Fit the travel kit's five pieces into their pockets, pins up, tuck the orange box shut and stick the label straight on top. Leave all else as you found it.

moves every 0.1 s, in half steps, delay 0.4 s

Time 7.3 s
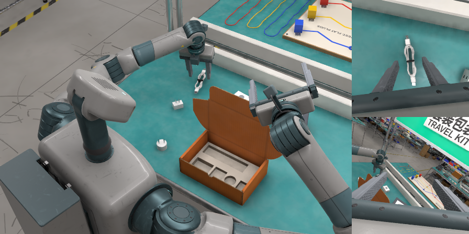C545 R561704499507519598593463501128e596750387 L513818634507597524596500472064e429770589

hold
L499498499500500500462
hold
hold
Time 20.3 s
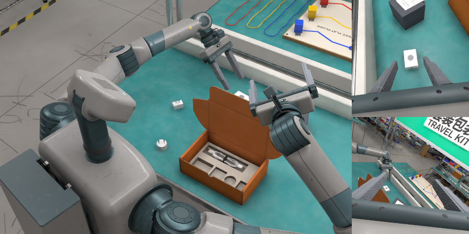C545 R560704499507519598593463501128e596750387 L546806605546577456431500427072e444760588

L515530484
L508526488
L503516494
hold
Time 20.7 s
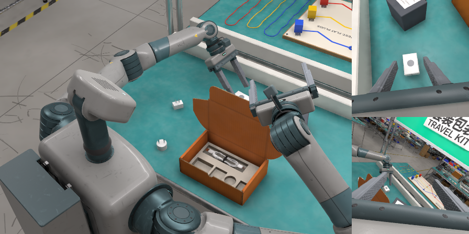C545 R561704499507519598593463501128e596750388 L551813600546577456431500427072e447763586

L499500499
hold
hold
L499498499500500500462
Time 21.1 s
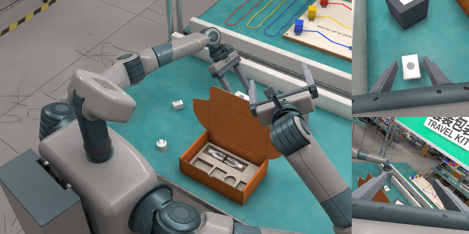C545 R561704499507519598593463501128e596750388 L553818599546577456431500427072e448765585

hold
hold
hold
L497488497
L496474499
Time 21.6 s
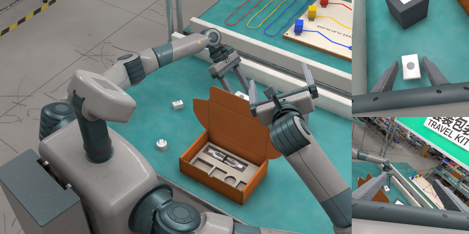C545 R561704499507519598593463501128e596750387 L553818599546577456431500427045e448765585

L487456494
L474446487
L452444478
L430450466
L409458457499498499500
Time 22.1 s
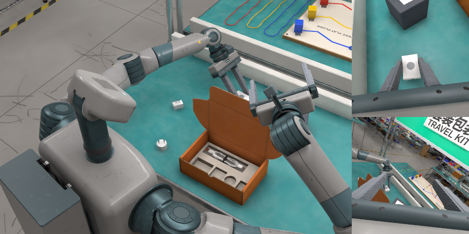C545 R561704499507519598593463501128e596750387 L553816599546577456431500427045e447764586

L393468448
L383474445
L380476442497500500500
L377478442497498500500
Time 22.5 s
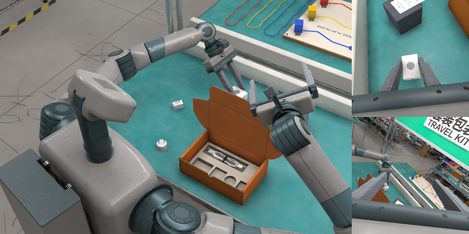C545 R561704499507519598593463501128e596750387 L545807595546578457432501427045e433763590

L378476441
L380478439499498501500
L384478435
L392478429499498501500
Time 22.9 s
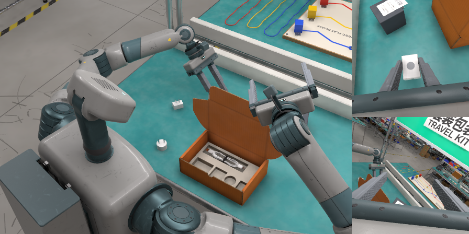C545 R560704499507519598593463501128e596750387 L526803586547578458433501426045e409764593

L400480420497496500500
L416480408497494500500e410466483
L439480398499494499500e433474485
L467482391e469484493
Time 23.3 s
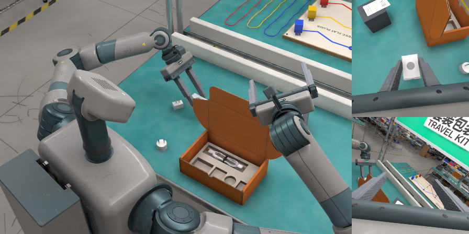C545 R560704499507519598593463501128e596750387 L505799575548578459434501425045e387761591

L495484387497496500500
L524486387497496500500
L549488387
L564488388500498500500
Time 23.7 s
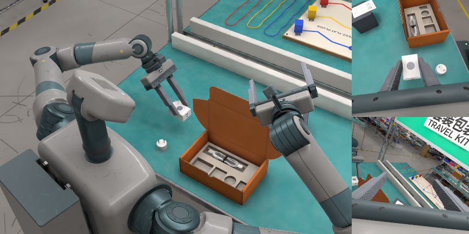C545 R560704499507519598593463501128e596750387 L492796560550577461437501422045e374756589

L571486389
L570492393500498500500
L563500404
L549516420499498499500e600534494
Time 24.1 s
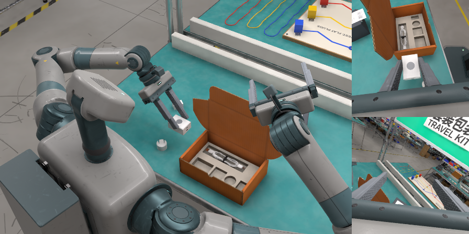C545 R560704499507519598593463501128e596750388 L496794541550577461439500421045e386760591

L533536440e565538489
L516552458e532540486
L503564476
L498564487
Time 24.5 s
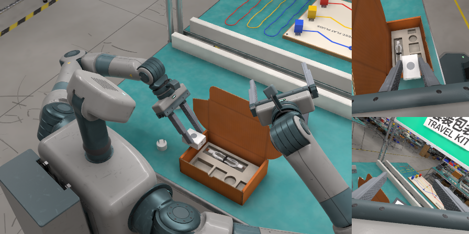C545 R561704499507519598593463501128e596750388 L508794523550578462440500420045e408767592

L495556493
L496538496
L496520499
hold
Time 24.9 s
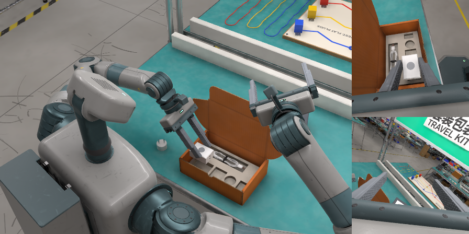C545 R561704499507519598593463501128e596750388 L512803516551577462440500420045e411774590

hold
L499498499
hold
hold
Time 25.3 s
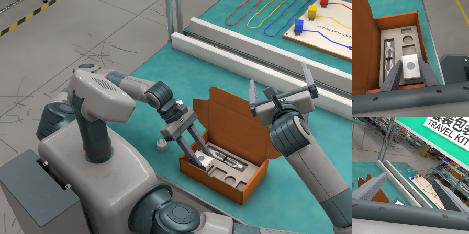C545 R561704499507519598593463501128e596750388 L511810516551577462440500420045e409777588

L499500499501500499500
L500504497
L500510497
L501514499
L500516500
L499518499
L497518500
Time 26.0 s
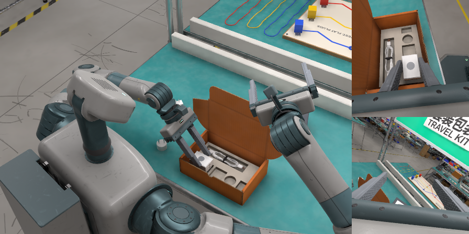C545 R561704499507519598593463501128e596750388 L511810516551577462440500420045e409778588

L497516500
L497514500
L499510499
hold
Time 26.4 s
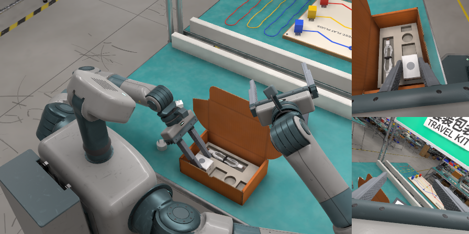C545 R561704499507519598593463501128e596750388 L512813516551577462440500420045e408779587

hold
L499498499
hold
hold
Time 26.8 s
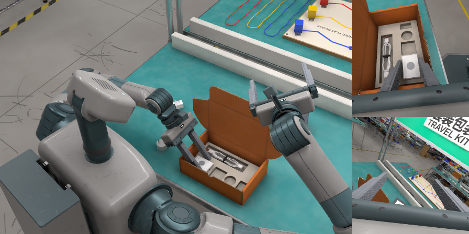C545 R560704499507519598593463501128e596750388 L512816516551577462440500420045e408780587

hold
L499498499500500500510
L499498499500500500504
hold
L499490499
L497476500
L496456504
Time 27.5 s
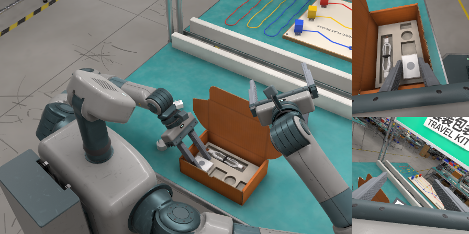C545 R561704499507519598593463501128e596750388 L512816516551577462440500420055e408780587

L493440510
L484432523500504500500
L470432535501510501500
L452444556501514501500
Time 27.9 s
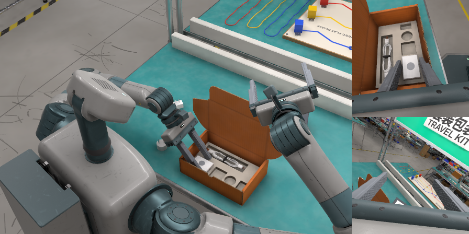C545 R561704499507519598593463501128e596750388 L511814516551577462440500420049e408779588

L435456574503518503500
L426472587503522503500
L424482596503526503500
L431490602501530501500
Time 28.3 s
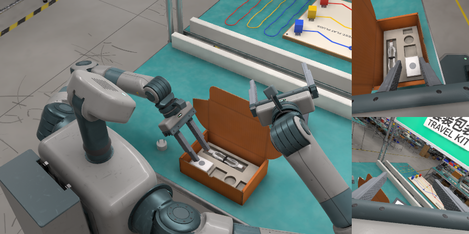C545 R561704499507519598593463501128e596750388 L508803520549578461438501422049e404770591

L440496610500534503500
L452500616501536501500
L460504618503538503500e494482503
L469508620503534503500
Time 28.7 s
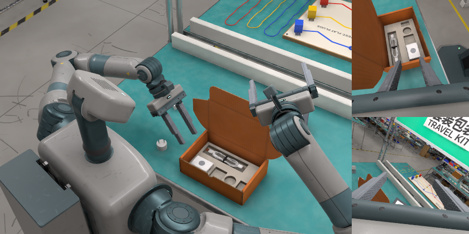C545 R560704499507519598593463501128e596750388 L496798535543579456428501431049e387761591

L477510623503530503500
L485514624503524503500
L492518625504518501500
L497520625504514501500
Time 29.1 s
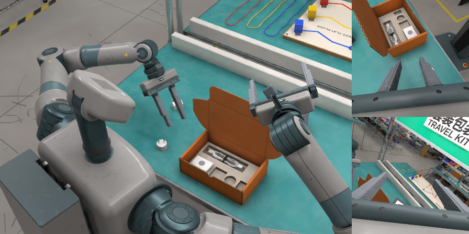C545 R560704499507519598593463501128e596750388 L488798555532579449415501448049e383758591

L502522626504512501500
L503520622503512503500
L504520614503510503500
L503518598503508503500
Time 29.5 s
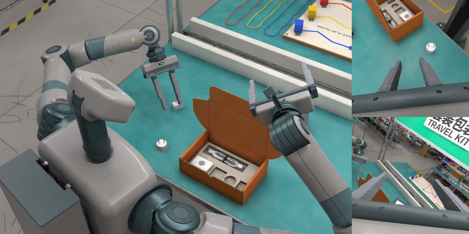C545 R560704499507519598593463501128e596750388 L486800577525580445408500460049e389758592

L502514578504506501500
L501510550504504501500
hold
hold
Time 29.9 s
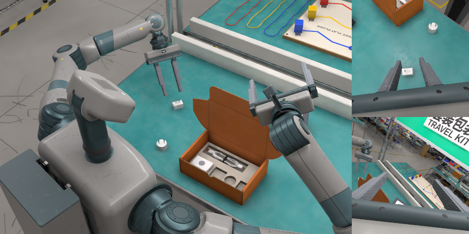C545 R560704499507519598593463501128e596750388 L486804598521580443406500466049e400759594

hold
L501498499
hold
L501502496500500500515
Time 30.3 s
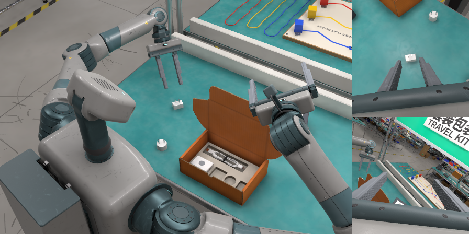C545 R560704499507519598593463501128e596750388 L486806607519580444405500468049e405758594

L502510486
L506520476
L508528464
L509536460
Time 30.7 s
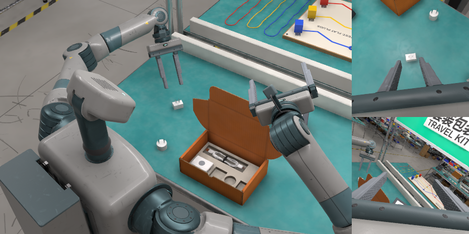C545 R560704499507519598593463501128e596750388 L487806607519581444405500468051e405758594

L509540457
L510540463
L509536470
L506530478
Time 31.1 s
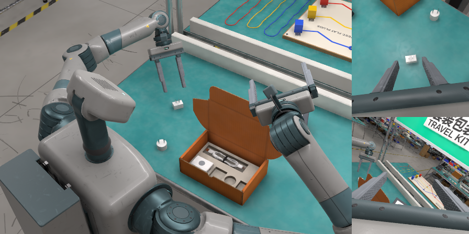C545 R560704499507519598593463501128e596750388 L488809603519581444405500468064e403761594

L502524486
L500516492
L500510494
hold
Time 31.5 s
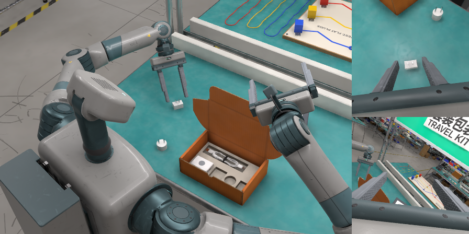C545 R560704499507519598593463501128e596750388 L489816597519581444405500468064e402765593

hold
hold
L499498499500498500462
hold
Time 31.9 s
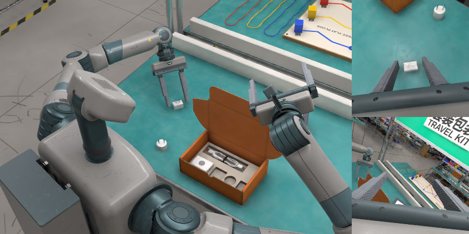C545 R560704499507519598593463501128e596750388 L490819596519581444405500468064e402766592

hold
hold
L499496499
L499484499
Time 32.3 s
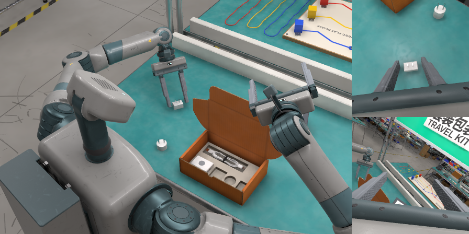C545 R560704499507519598593463501128e596750388 L490820596519581444405500468037e402766592

L498468496
L498450485
L494442468500498500500
L492440444500494500500
L488442421500492500500
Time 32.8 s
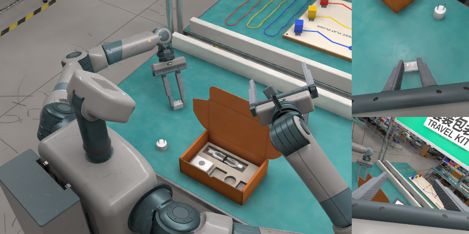C545 R560704499507519598593463501128e596750388 L490819596519581444405500467037e402765592

L487448399500490500500e446480497
L486454382500488500500
L493458374499482499500
L498462371497478500500
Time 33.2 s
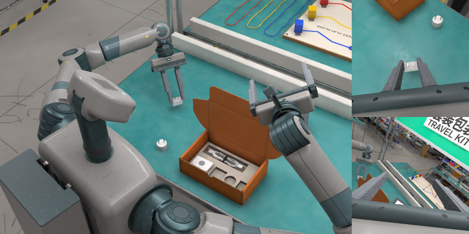C545 R560704499507519598593463501128e596750388 L489809590520581445406500465037e396762593

L511464372497470500500
L520468372497466500500
L528470374499462499500
L535470375497460497500
